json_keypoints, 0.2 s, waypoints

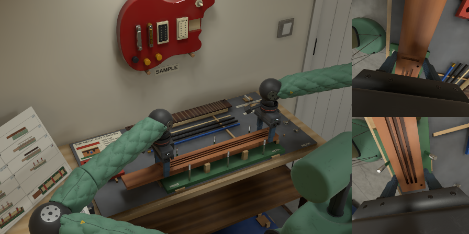R 628 -207 85, 0 0 -100, 100 -1 0, 66. L 629 250 85, 0 0 -100, 100 0 0, 66. Base. Camera -478 721 1150, 74 -35 -57, -44 -90 -1
{"right": {"points": [628.2, -207.0, 205.4, 585.0, -206.3, 85.5, 670.6, -206.8, 85.3]}, "left": {"points": [629.3, 249.7, 205.4, 672.4, 249.3, 85.5, 586.5, 249.7, 85.4]}, "base": [0.0, 0.0, 0.000]}

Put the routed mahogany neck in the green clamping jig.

{"right": {"points": [627.6, -206.3, 176.2, 590.3, -206.2, 56.0, 666.0, -206.3, 56.4]}, "left": {"points": [629.4, 250.4, 177.4, 667.5, 249.5, 57.5, 591.7, 249.9, 57.4]}, "base": [-0.2, -0.4, 0.001]}
